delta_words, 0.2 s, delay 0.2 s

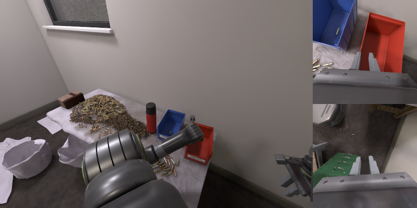R 483 524 195, 0 100 0, 29 0 96, 22. L 212 603 505, 19 81 55, 97 -6 -25, 22. Camera 761, 0 57 82, 100 0 0

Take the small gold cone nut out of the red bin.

R right 0 L left 18 near 8 tipaway 5 cw 8 tipleft 2
